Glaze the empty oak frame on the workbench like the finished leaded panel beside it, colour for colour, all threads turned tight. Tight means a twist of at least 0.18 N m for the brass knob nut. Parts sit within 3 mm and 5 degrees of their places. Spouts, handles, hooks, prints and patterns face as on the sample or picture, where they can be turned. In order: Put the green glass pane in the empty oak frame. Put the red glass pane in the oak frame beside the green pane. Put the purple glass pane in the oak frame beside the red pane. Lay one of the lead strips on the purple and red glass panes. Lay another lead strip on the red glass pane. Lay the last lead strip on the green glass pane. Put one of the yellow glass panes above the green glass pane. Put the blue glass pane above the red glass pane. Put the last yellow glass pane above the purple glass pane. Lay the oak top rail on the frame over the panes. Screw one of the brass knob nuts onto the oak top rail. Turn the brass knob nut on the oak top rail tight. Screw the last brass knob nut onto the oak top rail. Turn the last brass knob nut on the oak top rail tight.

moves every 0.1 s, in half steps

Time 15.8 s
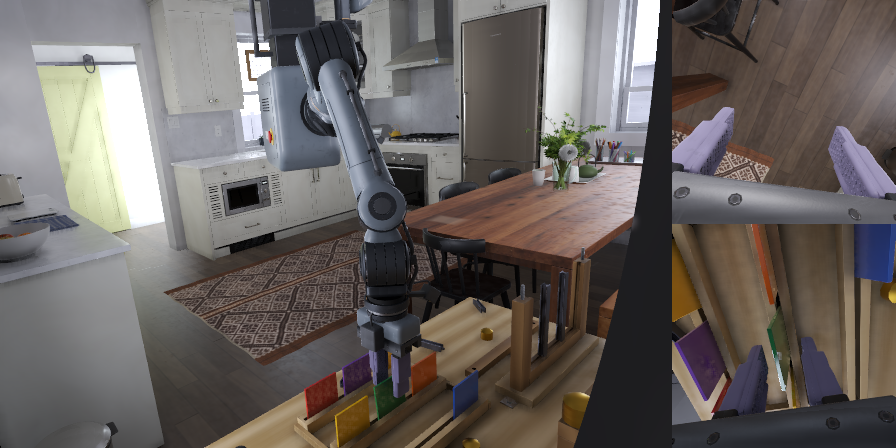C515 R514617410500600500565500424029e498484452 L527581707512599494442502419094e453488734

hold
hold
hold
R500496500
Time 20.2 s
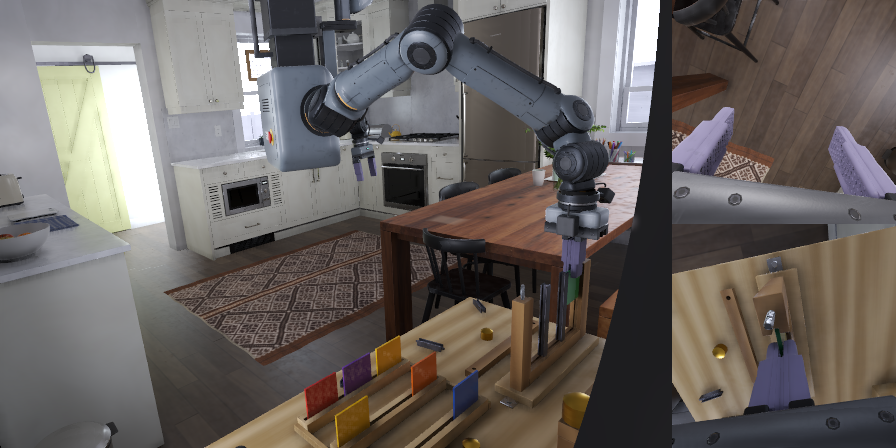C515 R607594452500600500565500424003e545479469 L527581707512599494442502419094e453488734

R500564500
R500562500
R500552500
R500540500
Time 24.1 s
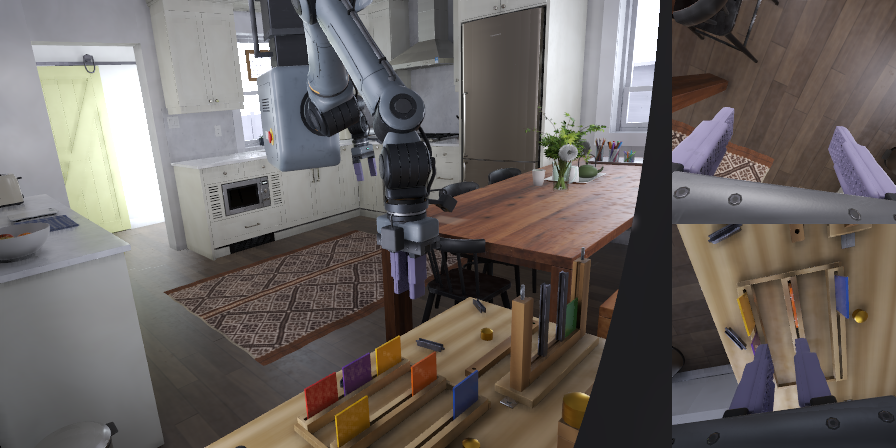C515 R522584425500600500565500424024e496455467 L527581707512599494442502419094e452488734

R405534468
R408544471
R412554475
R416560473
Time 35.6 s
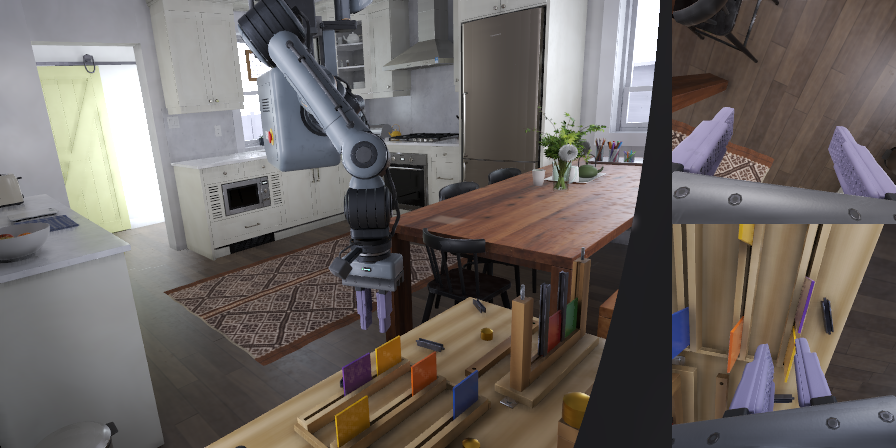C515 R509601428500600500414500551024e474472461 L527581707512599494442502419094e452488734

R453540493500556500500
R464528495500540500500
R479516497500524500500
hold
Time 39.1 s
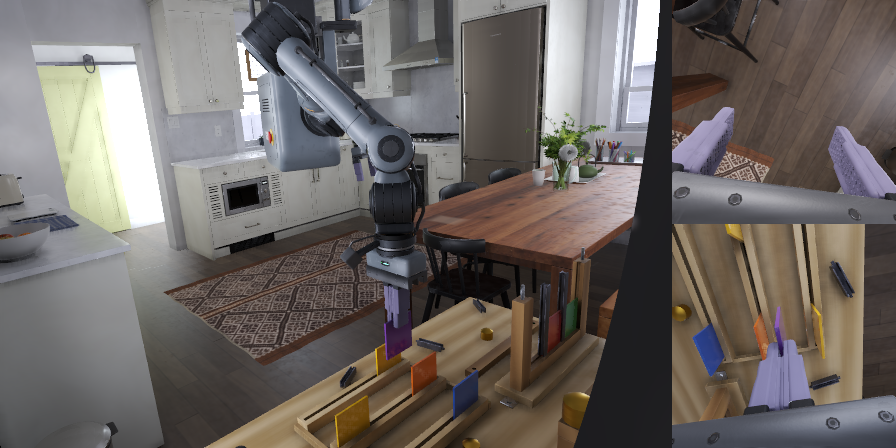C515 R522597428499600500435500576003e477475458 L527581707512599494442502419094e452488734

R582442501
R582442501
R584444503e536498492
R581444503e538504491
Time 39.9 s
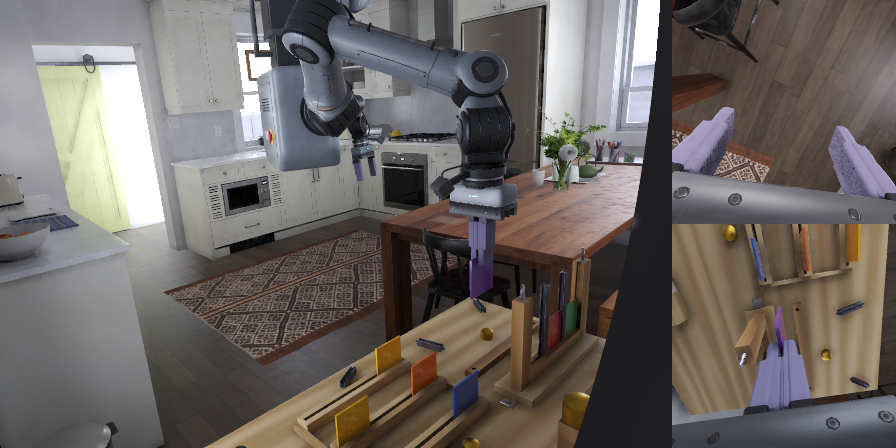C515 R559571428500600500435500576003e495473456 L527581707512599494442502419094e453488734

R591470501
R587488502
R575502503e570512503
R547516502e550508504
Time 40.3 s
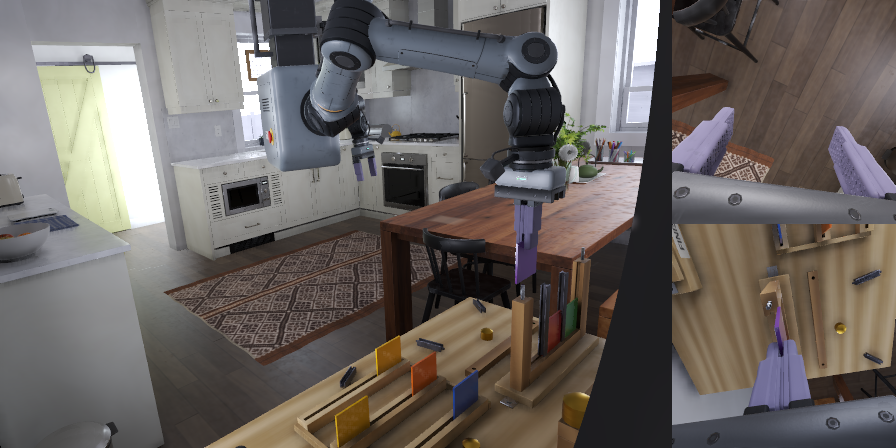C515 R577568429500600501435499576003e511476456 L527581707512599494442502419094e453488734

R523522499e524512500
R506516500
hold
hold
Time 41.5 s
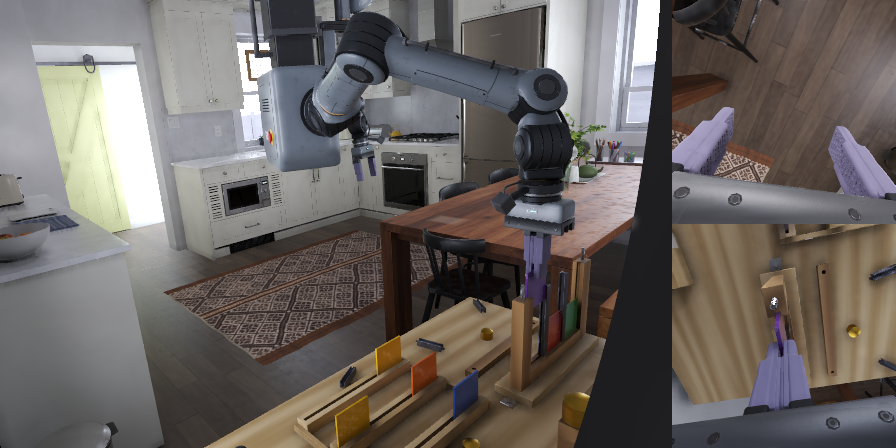C515 R580582429500600500435500576003e515482455 L527581707512599494442502419094e452488734

R500562500
R500564500
R500566500
R500566500
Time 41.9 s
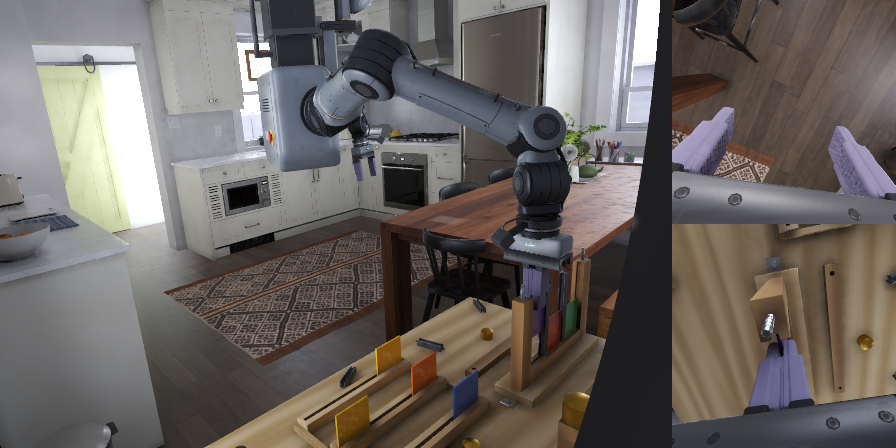C515 R580597429500600500435500576003e518489453 L527581707512599494442502419094e452488734

R500564500
R500554500
R500542500
R500530500
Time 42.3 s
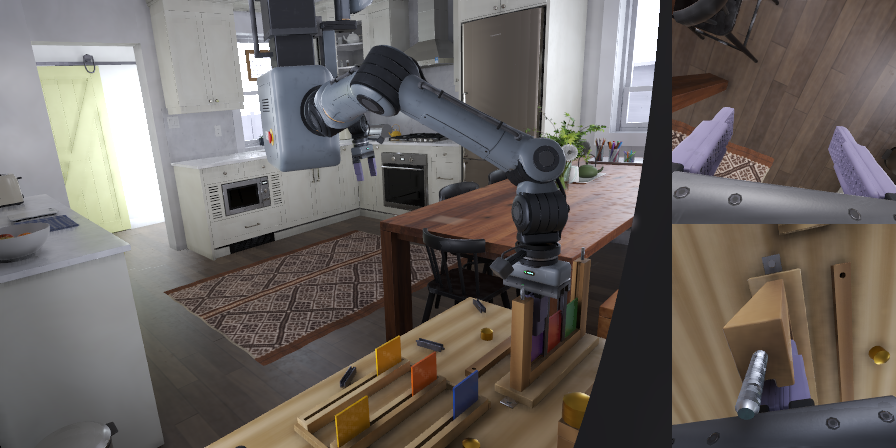C515 R580608429500600500435500576003e522496453 L527581707512599494442502419094e452488734

R500520500
R500510500
hold
R500502500
hold
R500502500500500500525
hold
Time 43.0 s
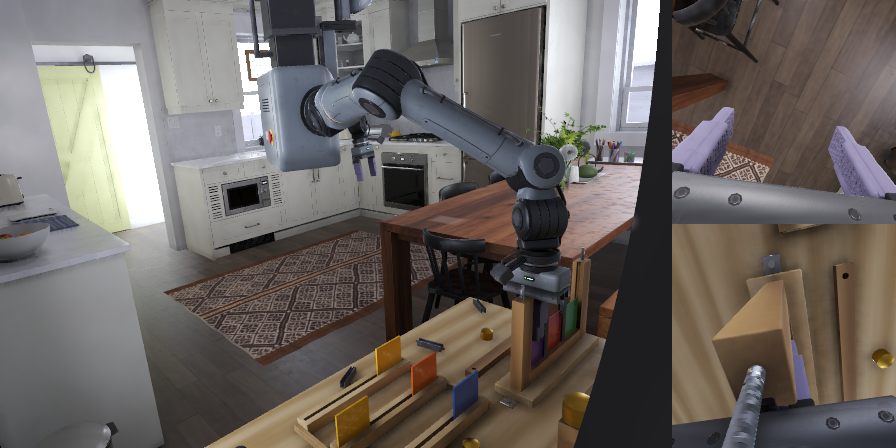C515 R580610429500600500435500576003e522498453 L527581707512599494442502419094e452488734

hold
hold
hold
hold
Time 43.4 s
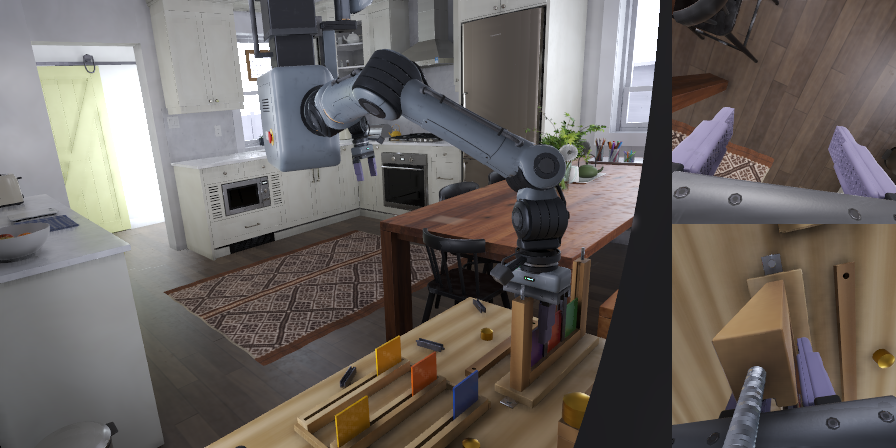C515 R580610429500600500435500576028e522498453 L527581707512599494442502419094e452488734

hold
Re506494503
hold
Re509484505
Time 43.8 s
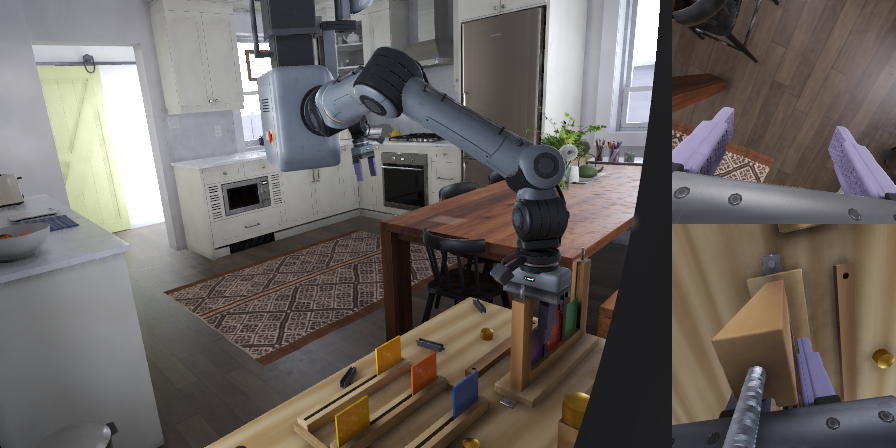C515 R580610429500600500435500576028e523497453 L527581707512599494442502419094e452488734

Re515480508
Re515480508
Re515482508
Re516482509
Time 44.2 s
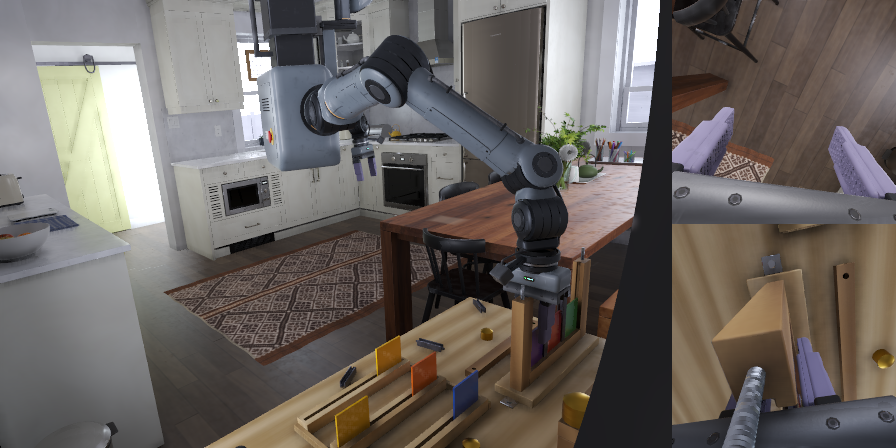C515 R580610429500600500435500576028e526493455 L527581707512599494442502419094e453487734

Re518482510
Re518484510
Re519482512
Re521482513
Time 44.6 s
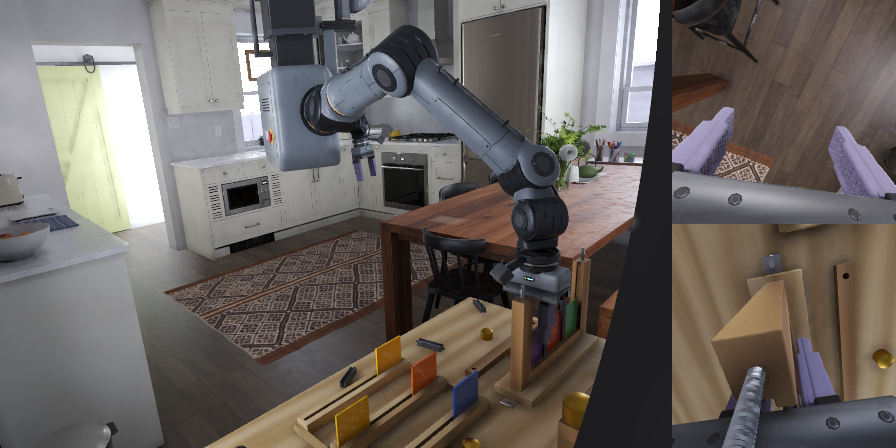C515 R580610429500600500435500576028e530488457 L527581707512599494442502419094e453488734

Re521484513
Re522484514
R500500500e524484516
R500486500e514478515
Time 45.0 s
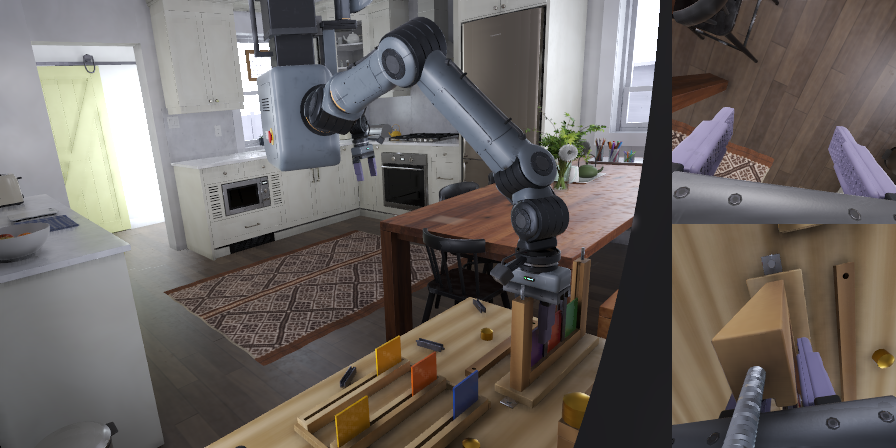C515 R580610429500600500435500576028e535485460 L527581707512599494442502419094e453488734

R500466500e502468513
R501438499e494450516
R501418499e487436521
R500406500e483430525
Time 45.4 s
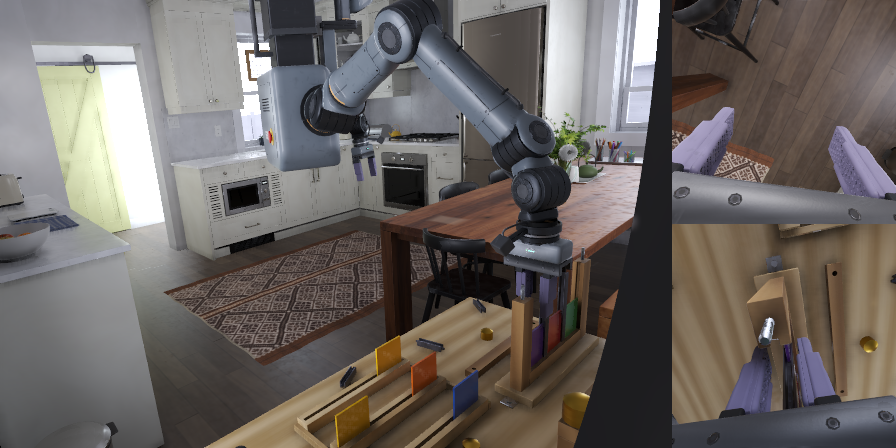C515 R580595429500600500435500576028e534474464 L527581707512599494442502419094e453488734

R497402500500498500500e480432528
R487404502500494500500e473432530
R470410503501492501500e466432532
R440442507501490501500
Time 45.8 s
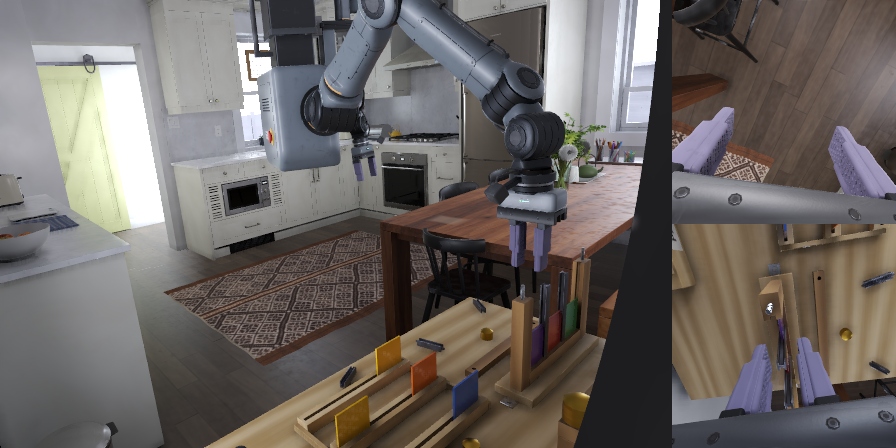C515 R575575429500600500431500573028e528459471 L527581707512599494442502419094e453488734

R410478513500490500500
R395498516500490500500
R393500514501490501500
R393500514501492501500e456468519
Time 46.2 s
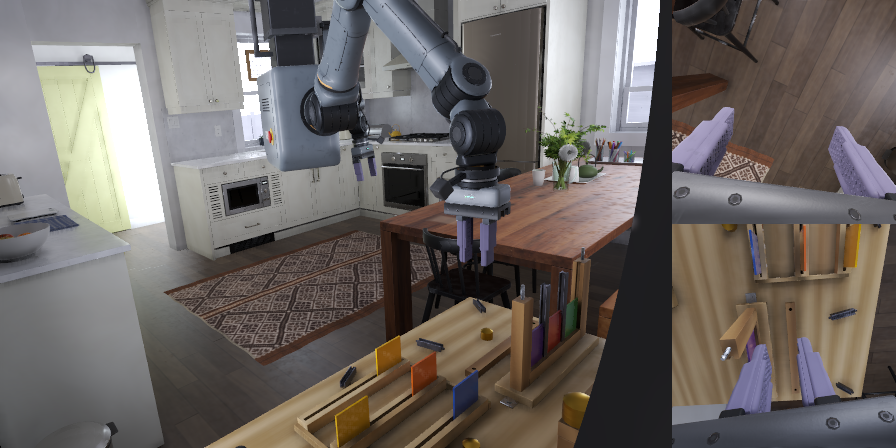C515 R552574432500600500426500567028e515450474 L527581707512599494442502419094e452488734

R393500514500492500500
R395500516500490500500
R396500514501490501500
R409500512501492501500e490480523
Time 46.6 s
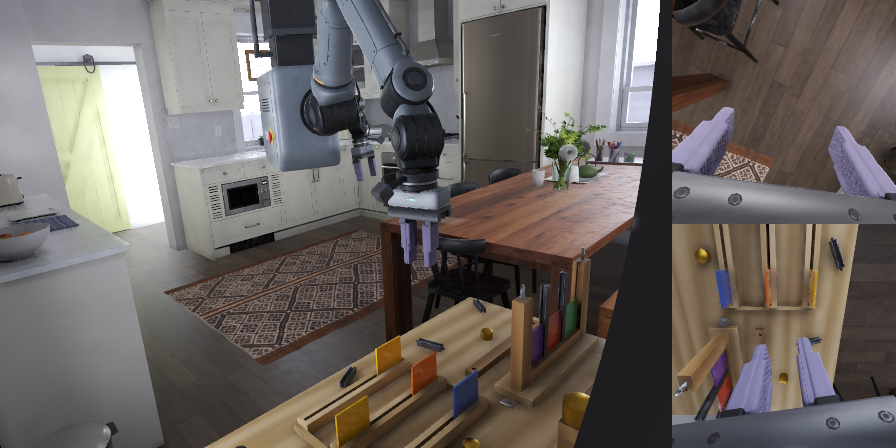C515 R529574436500600501422500562028e506444478 L527581707512599494442502419094e452488734

R427502510500494500500e550482531
R437500508500494500500e594492533
R431502511500494500500e568502518
R414514512500492500500e515508495
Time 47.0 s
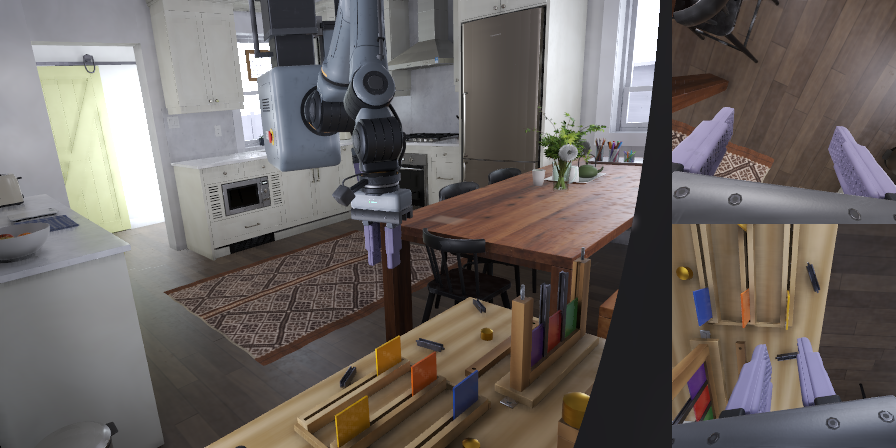C515 R514574438500600500419500558028e518442484 L527581707512599494442502419094e453488734

R407534513500490500500
R417556512500488500500
R438578509500488500500
R461594505499488501500
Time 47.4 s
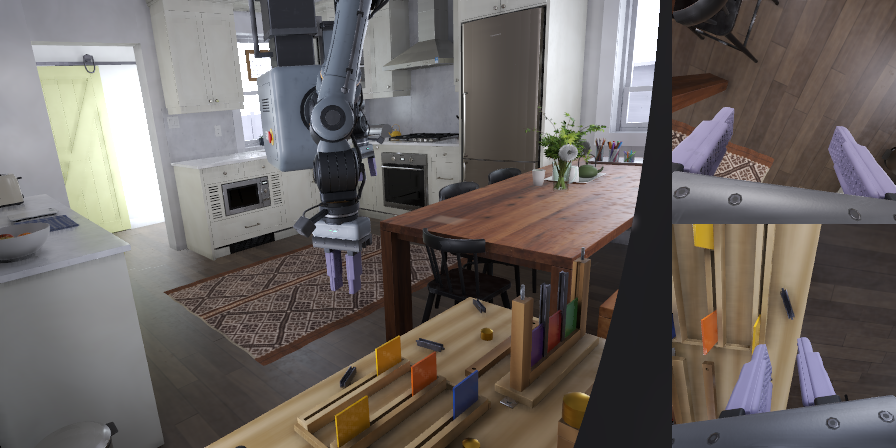C515 R497588440500600500414500551028e515449474 L527581707512599494442502419094e452488734

R482602502499488501500
R494606500500490500500
R499604501500492500500
R500600500499492501500
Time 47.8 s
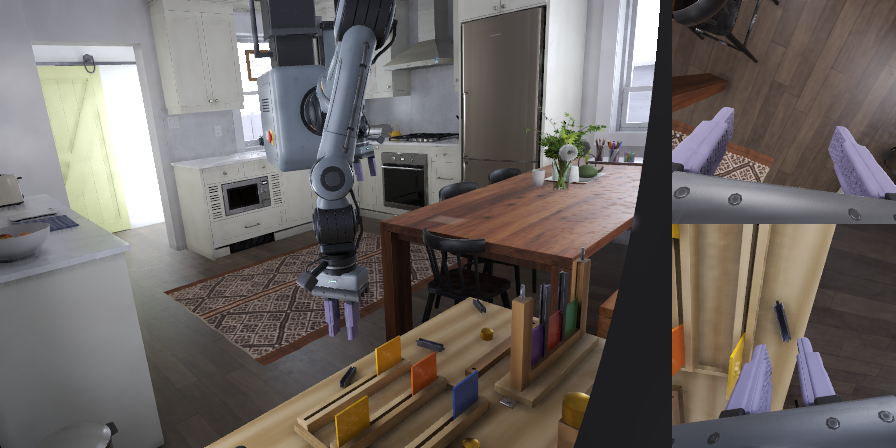C515 R496612440500600500410500544028e515468460 L527581707512599494442502419094e452488734

R501586501499492501500
R501562501500494500500
R500536500
hold
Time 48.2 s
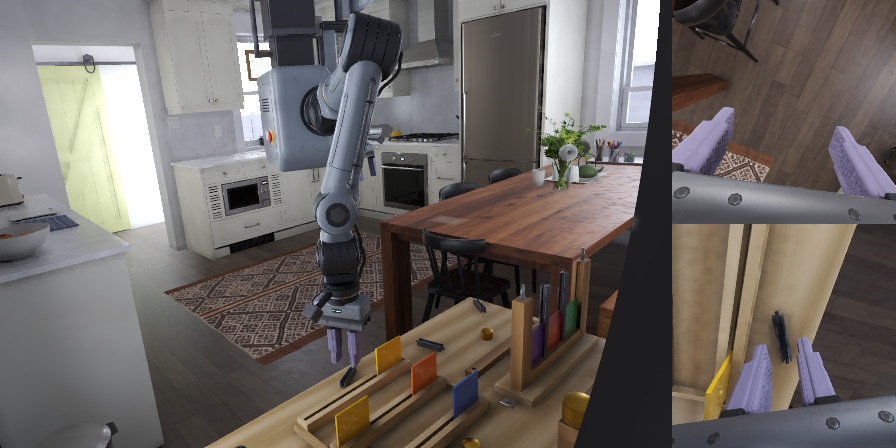C515 R496624441500600501409500541028e516482455 L527581707512599494442502419094e452488734

R500502500
hold
hold
R501512499
R500524497
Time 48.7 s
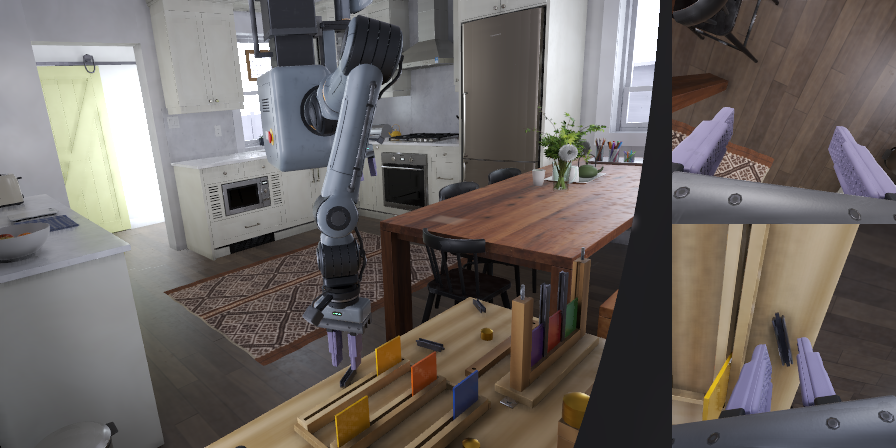C515 R496625440500600500409500541028e516483454 L527581707512599494442502419094e453488734

R501530499500498500500
R500530500
R500528500
R500522500
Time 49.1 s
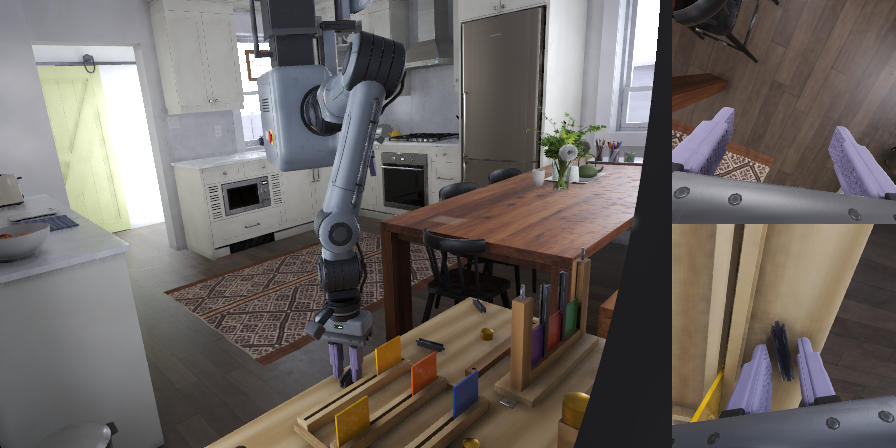C515 R496632440500600501408500540028e517490453 L527581707512599494442502419094e453488734

R500512500
R500504500
hold
hold
R500500500500500500472
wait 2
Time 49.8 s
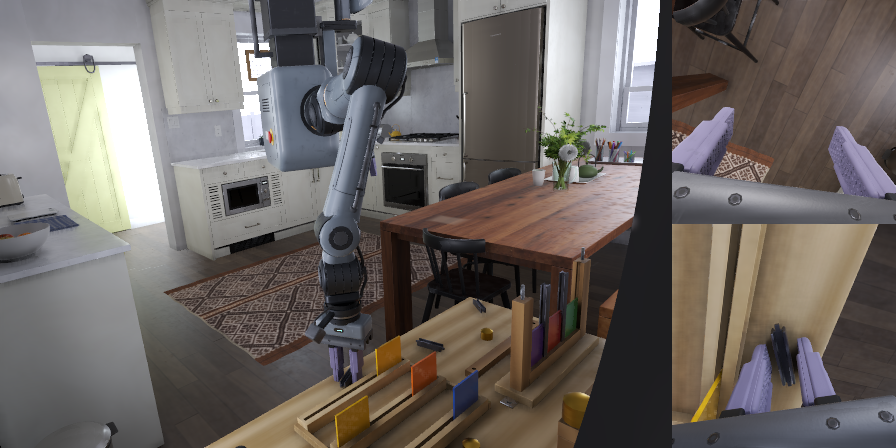C515 R496633440500600500408500540028e517491453 L527581707512599494442502419094e452488734

hold
hold
hold
R500496500
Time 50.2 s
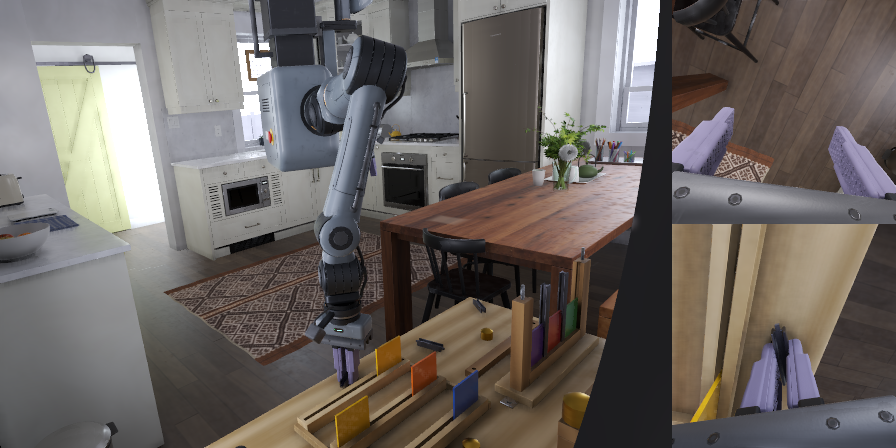C515 R496633440500600500408500540012e517491453 L527581707512599494442502419094e452488734

R500482500
R500462500
R501436499
R507416498
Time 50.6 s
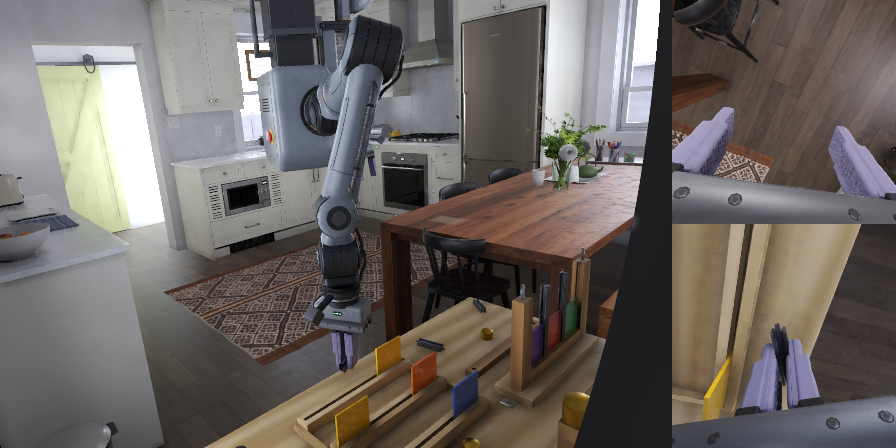C515 R496622440500600500408500540012e517483455 L527581708512599494442502419094e452488734

R522408496500504500500
R539410495500508500500
R558418493500510500500
R570424491500512500500
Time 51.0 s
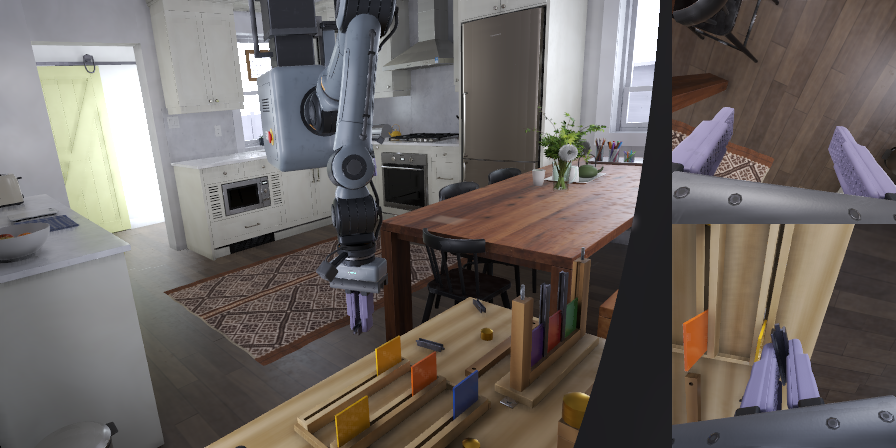C515 R506603439500600500411500546012e516464463 L527581707512599494442502419094e453488734

R574428489501514499500
R577428489501514499500
R579432490500514500500
R582436490500514500500
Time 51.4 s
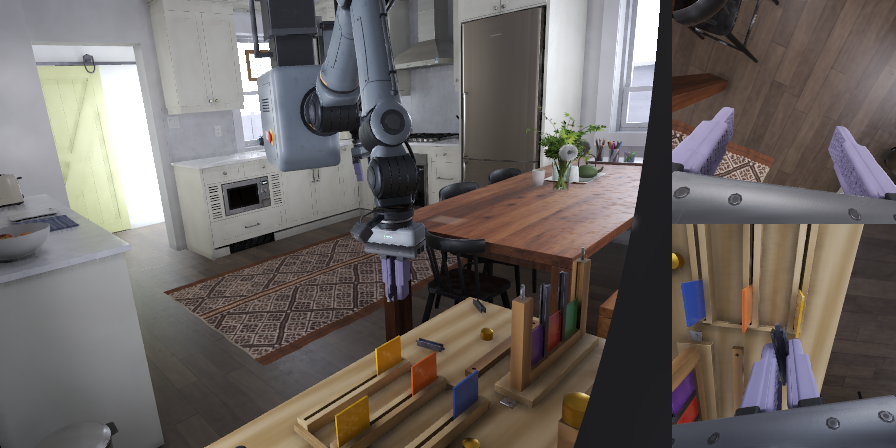C515 R523587437500600500417500555012e516451473 L527581707512599494442502419094e453488734

R587444487500514500500
R593454487500514500500
R598466486500514500500
R601476486500514500500e528508501
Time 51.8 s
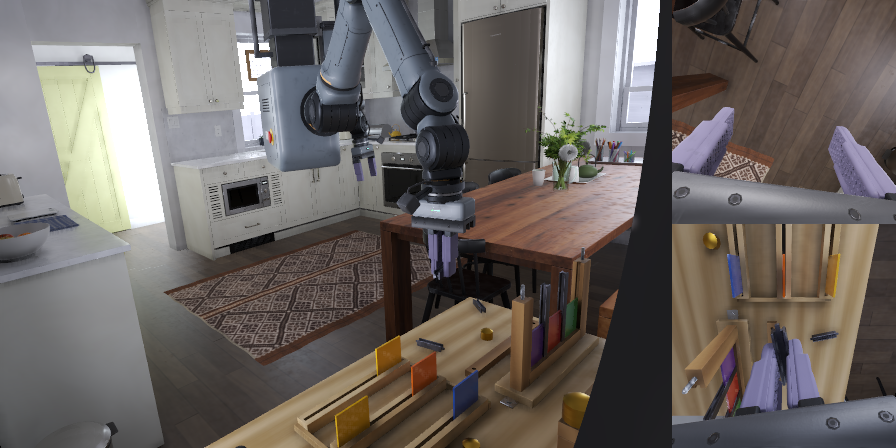C515 R544578434500600500423500564012e519448478 L527581707512599494442502419094e453488734

R603486487501514499500e535518494
R604494486501514499500
R604500486500514500500
R601502486499512499500
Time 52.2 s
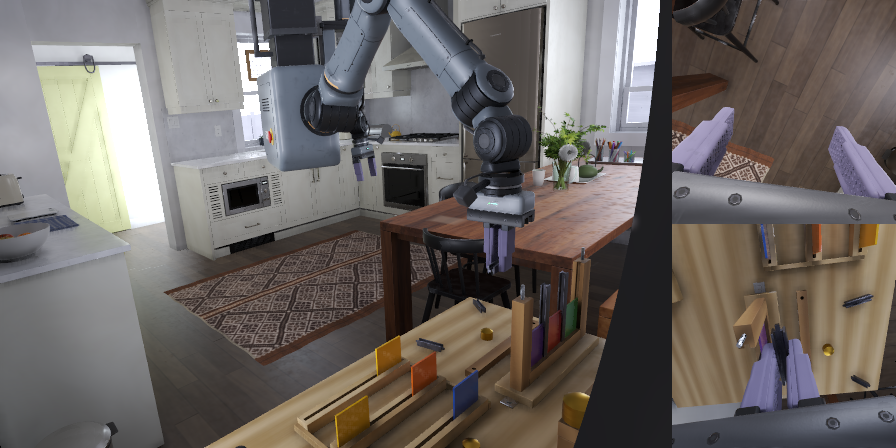C515 R567577431500600500430499572012e527453475 L527581707512599494442502419094e453488734

R587514487499512499500
R566528489500510500500
R537536495500506500500
R515532498
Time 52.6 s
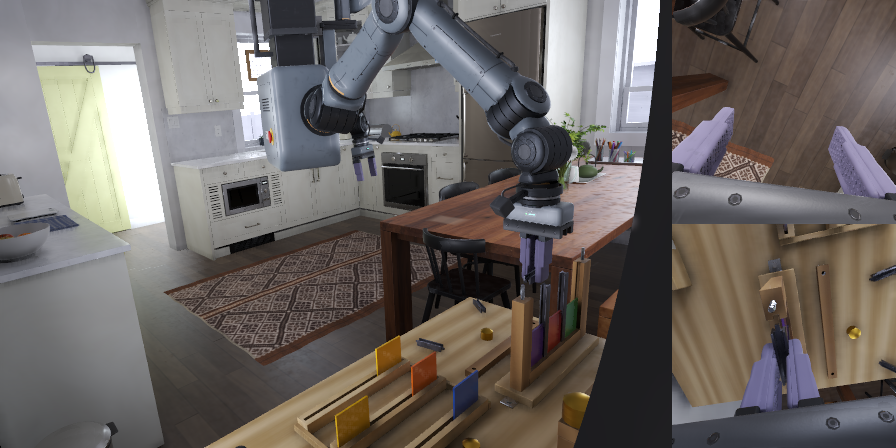C515 R579583429500600500435500576012e534462472 L527581708512599494442502419094e453488734

R504518498
hold
R500500500
hold
hold
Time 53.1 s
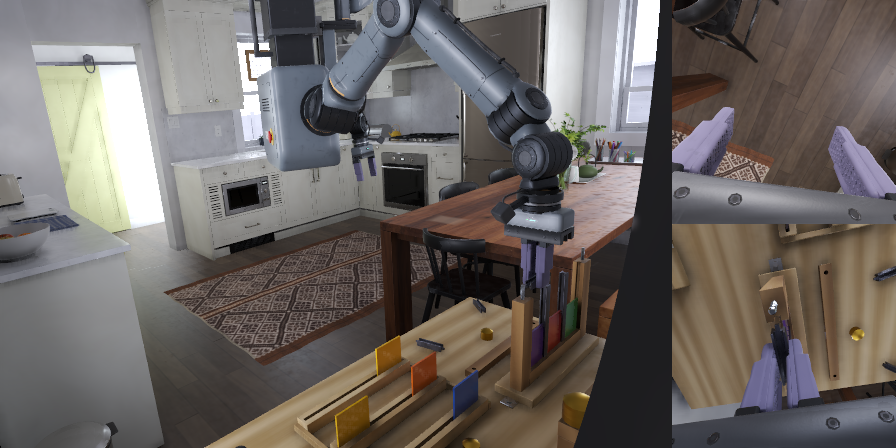C515 R580585429500600500435500576012e535464471 L527581708512599494442502419094e453488734

R500508500
R500516500
R499520499e510512498
R499520499
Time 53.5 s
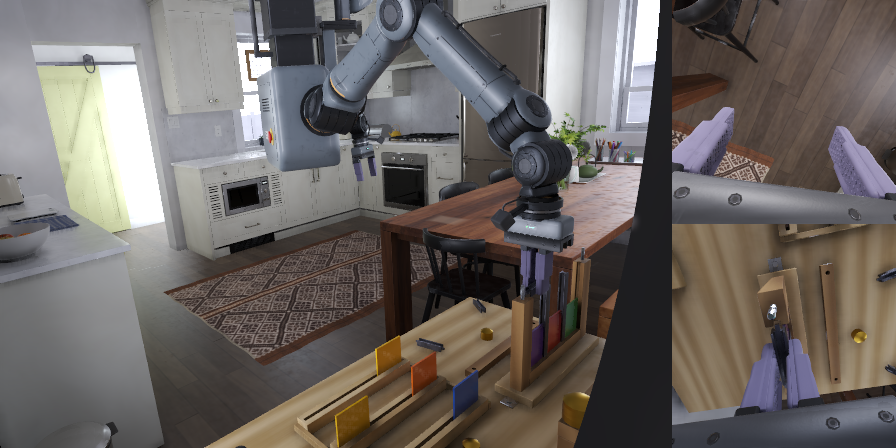C515 R579588429500600500435500576012e536466470 L527581708512599494442502419094e453488734

R500532500
R500544500
R500556500
R500558500
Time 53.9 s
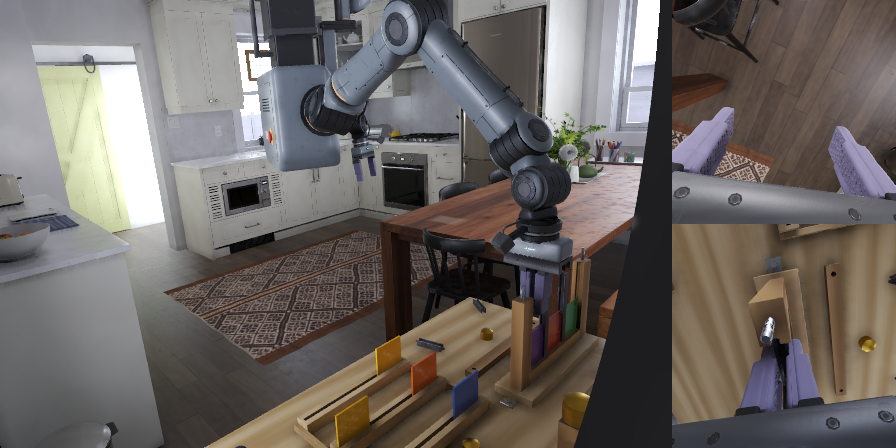C515 R580598429500600500435500576012e538472467 L527581707512599494442502419094e453488734

R500552500
R500540500
R501528499
R500520500
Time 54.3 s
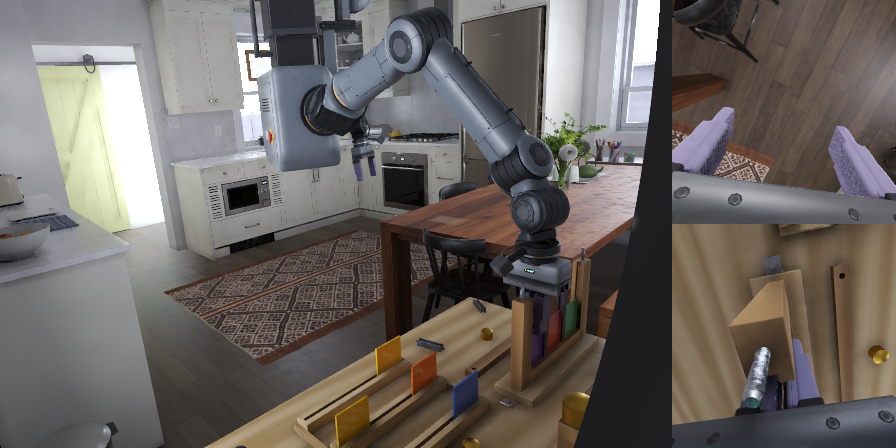C515 R580607429500600500435500576012e539479465 L527581707512599494442502419094e453488734

R500510500
hold
hold
R500502500500500500516
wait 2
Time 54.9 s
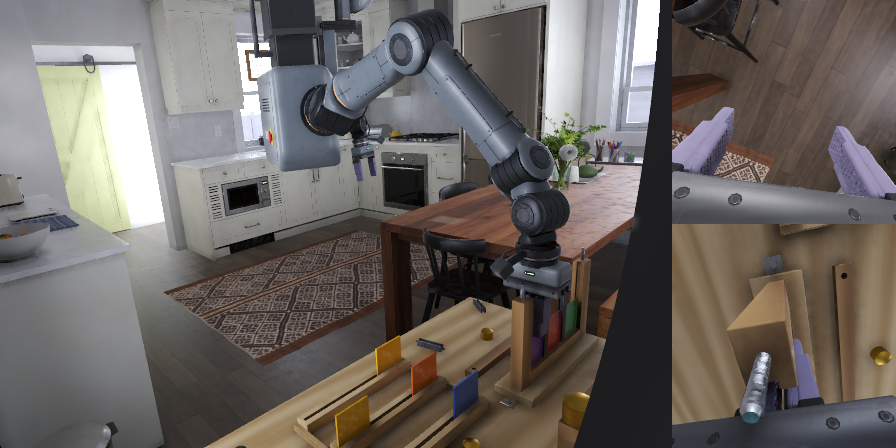C515 R580607428500600500435500576012e539480464 L527581707512599494442502419094e453488734

hold
hold
hold
R500490500
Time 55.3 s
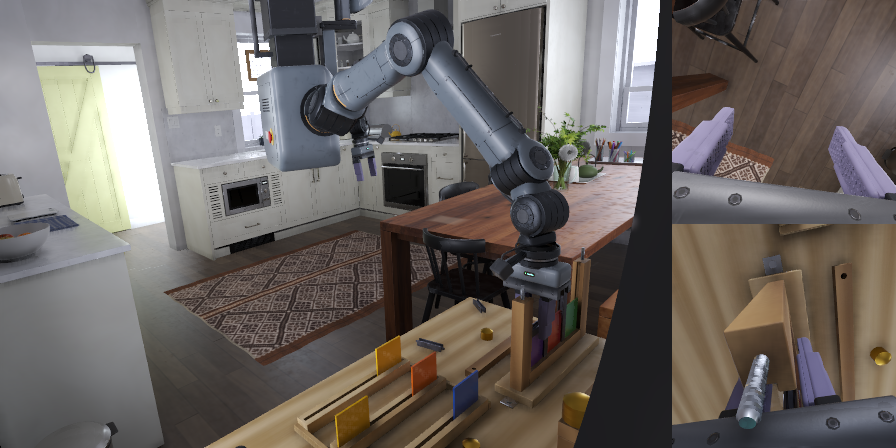C515 R580608429500600500435500576028e539481464 L527581707512599494442502419094e453488734

R500474500
R500452500e498460517
R501430501e494444524
R500416506500498500500e489436528
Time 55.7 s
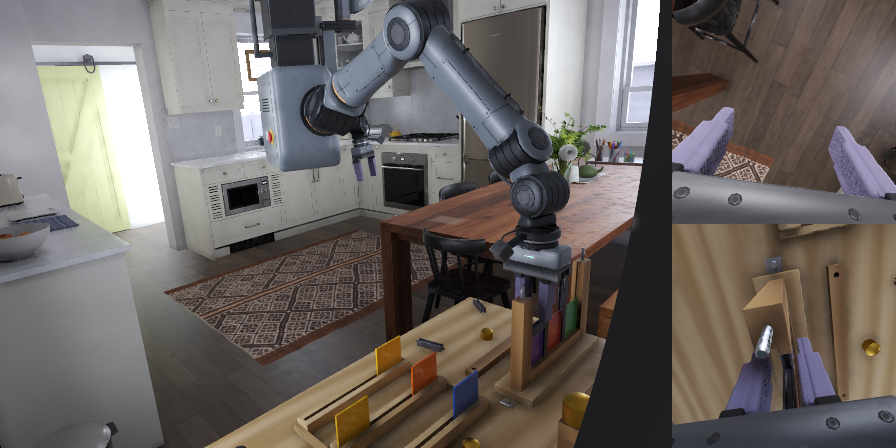C515 R580598429500600500435500576028e538472467 L527581708512599494442502419094e452488734

R499414516500494500500
R498430538500488500500
R498460571501480501500
R499486594501474501500
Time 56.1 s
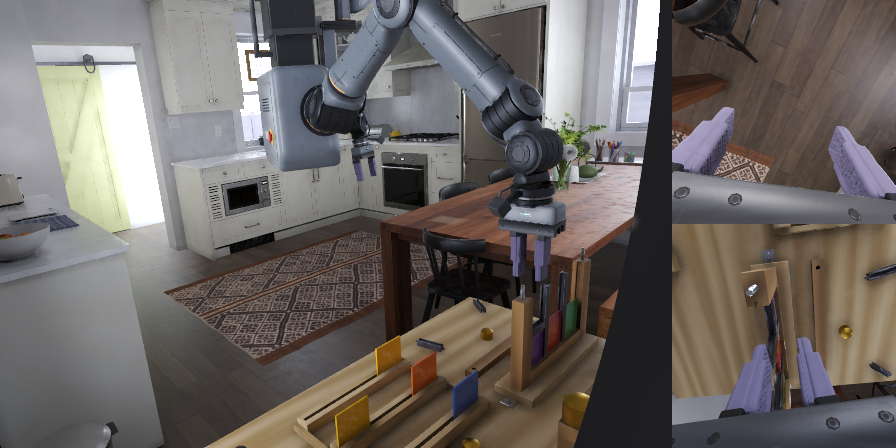C515 R579583437500600500428500569028e535459475 L527581707512599494442502419094e453488734

R501496600500472500500
R500504599500472500500e494478516
R498510598501472501500e484494497
R498520598501470501500e495504493
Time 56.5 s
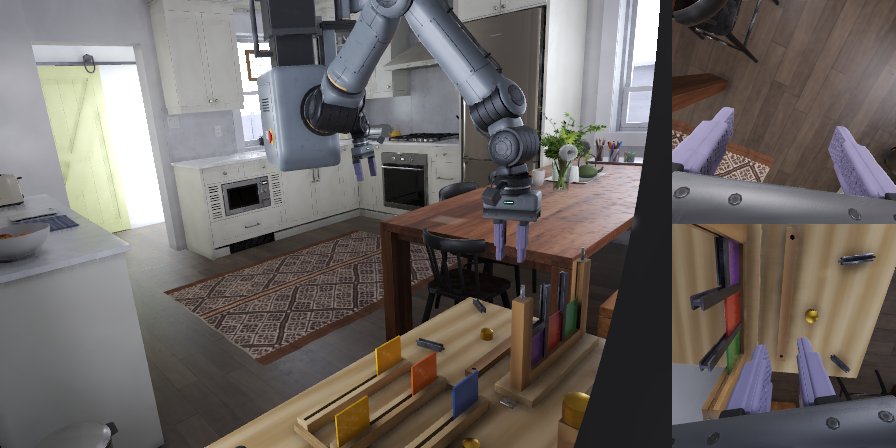C515 R579584459500600500415500553028e533454478 L527581707512599494442502419094e453488734

R501532595500470500500e517510502
R501546589500470500500e534520504
R500558581500470500500e544532502
R498566574500472500500e551542500
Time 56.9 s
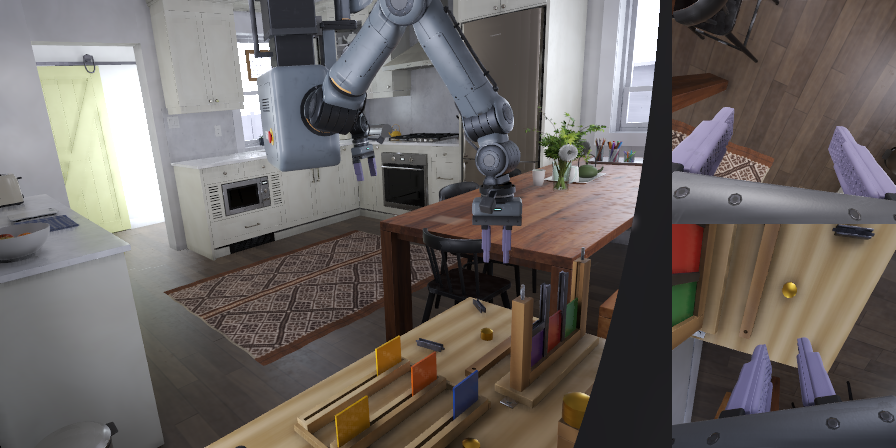C515 R579593479500600500405500531028e540458479 L527581707512599494442502419094e453488734

R498572568500474500500e554552500
R499576567501472501500e555560501
R501578565501472499500e557564505
R500574562501474499500e556562513
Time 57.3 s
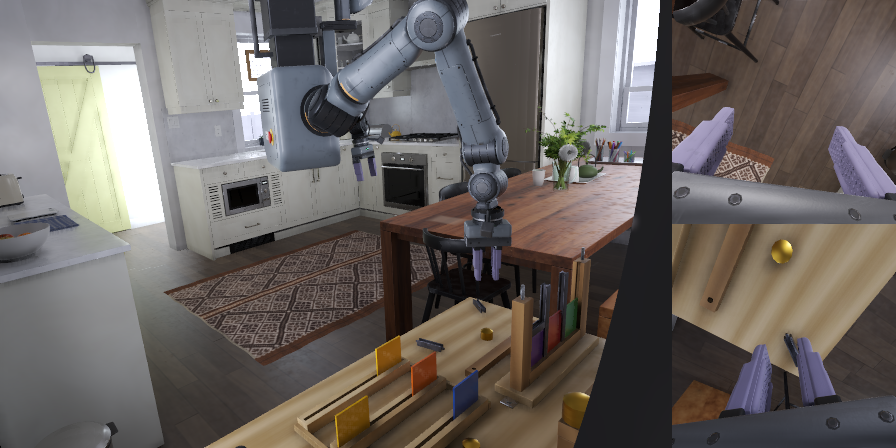C515 R579610494500600500401500511028e552471479 L527581707512599494442502419094e453488734

R499570558500476500500e555562520
R500556548500480500500e545552522
R500540535500484500500e534532522
R501522520
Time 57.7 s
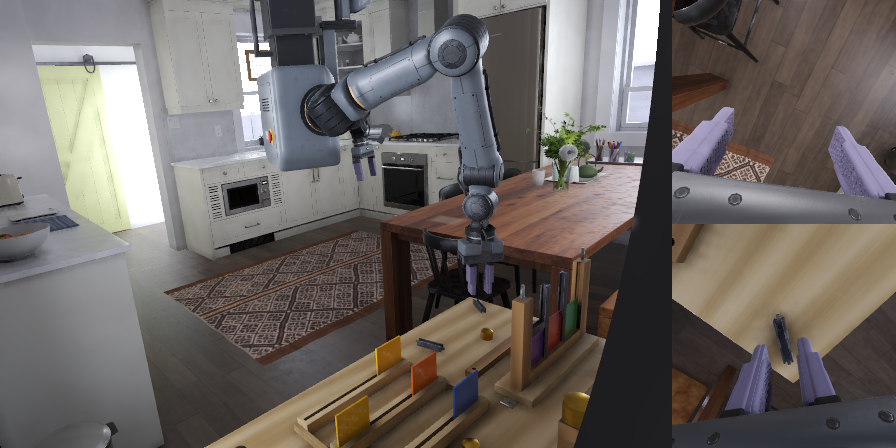C515 R579622505500600500400500495028e562482484 L527581708512599494442502419094e453488734

hold
R500500500501500499500
hold
hold
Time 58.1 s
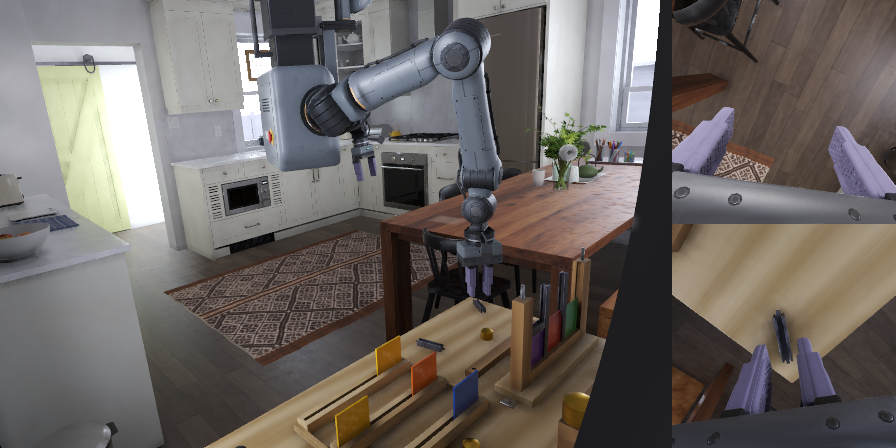C515 R579623505500600500400500494028e563483484 L527581707512599494442502419094e453488734

R500514500
R500526497500498500500
R500530497
R500530500
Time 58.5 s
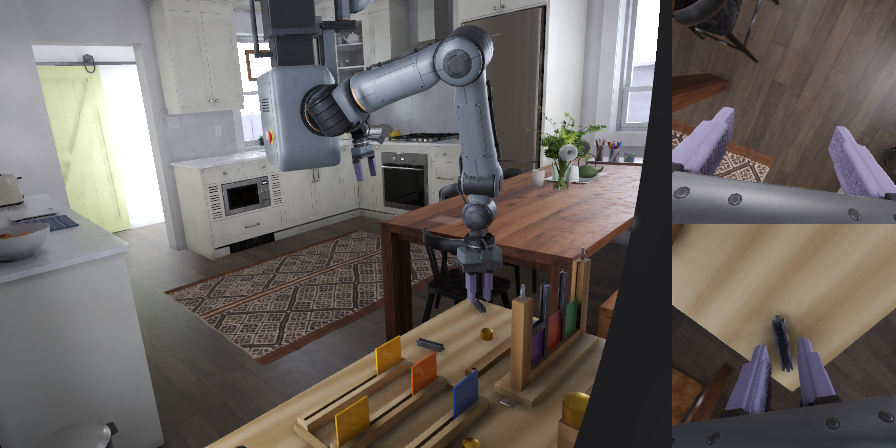C515 R579628505500600500400500493028e565487485 L527581707512599494442502419094e453488734

R500528500
R500522500
R500512500
hold
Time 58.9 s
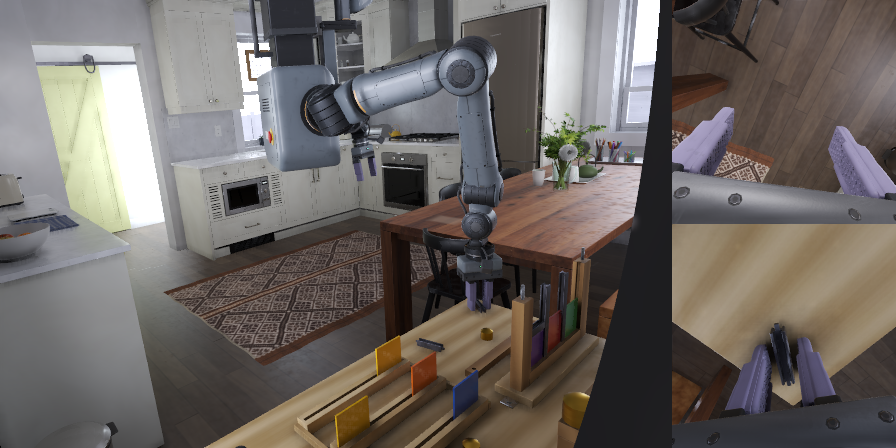C515 R579633505500600500400500493028e566491485 L527581707512599494442502419094e453488734

hold
R500498500500500500472
hold
hold
hold
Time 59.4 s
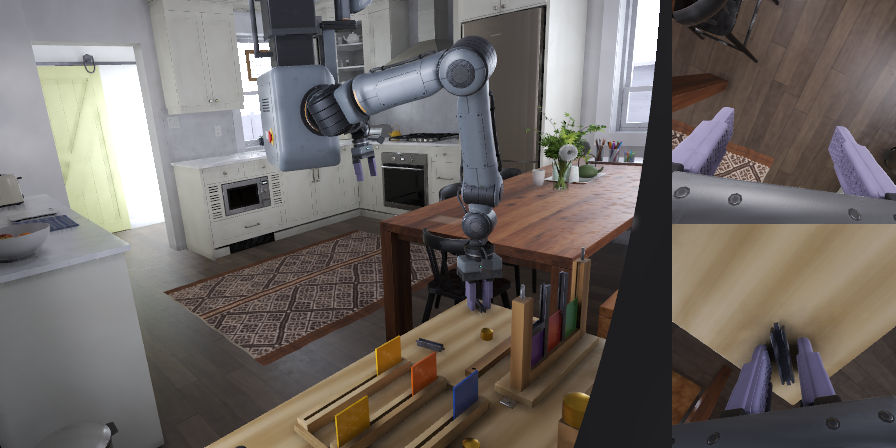C515 R579633505500600500400500493028e566491485 L527581707512599494442502419094e453488734

hold
hold
hold
hold
R501498499
